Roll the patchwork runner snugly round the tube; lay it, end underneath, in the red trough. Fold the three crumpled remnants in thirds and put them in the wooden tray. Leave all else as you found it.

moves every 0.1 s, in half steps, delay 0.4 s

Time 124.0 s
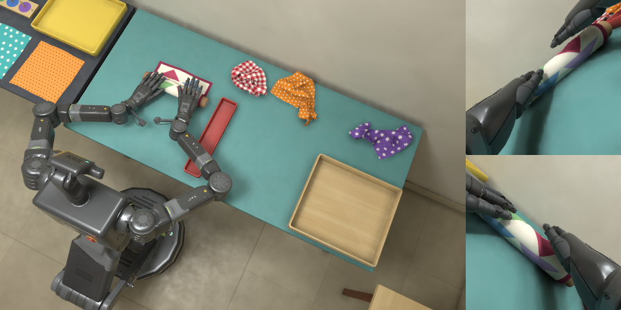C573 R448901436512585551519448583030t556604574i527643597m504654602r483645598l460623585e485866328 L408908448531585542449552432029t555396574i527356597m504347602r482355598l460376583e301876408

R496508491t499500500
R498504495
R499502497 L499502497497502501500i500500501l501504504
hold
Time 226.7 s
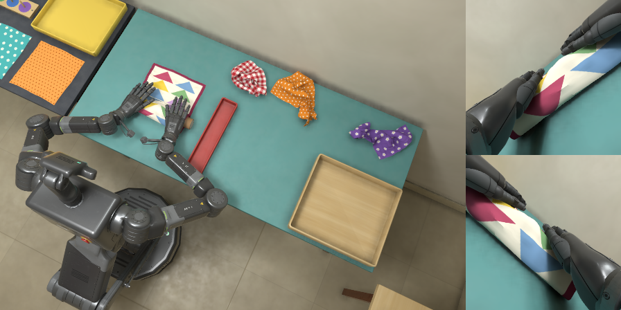C573 R434907416511586550520448583030t556604575i526644597m504653602r482645597l460623585e480880314 L397907434532586541448552431030t557397575i527357597m504347602r482355598l460377585e290887398

R494500486t500500501 L492502485
R494500486 L492502485
R494500486 L492502485
R491500486 L492502485
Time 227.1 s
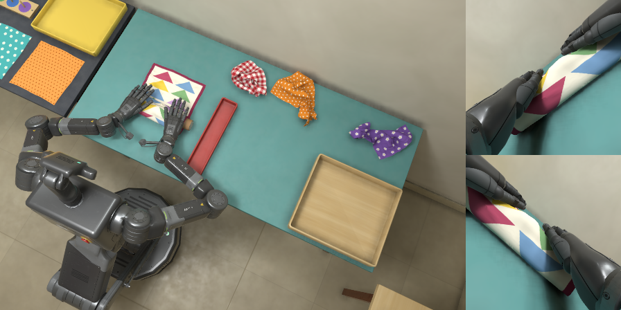C573 R433907414512586550520448583030t556604574i526644597m504653602r482645597l460623585e480881313 L396907431532586541448552432029t555396574i527357597m504347602r482355598l460377585e289887397

R491500486 L492502485
R494500486 L492502485
R494500486 L491502486
R494500486t499500500 L491502486
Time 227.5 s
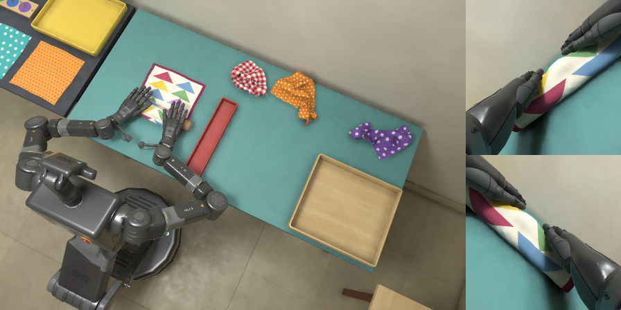C573 R432907411512586550520448583030t556603574i526644597m504653602r482645597l460623585e480882312 L395907429531586541448552432029t555396574i527357597m504347602r482355598l460377585e288888396

R492500485 L492502485
R494498486 L492502485
R491498486 L492502485
R491500486 L492500485
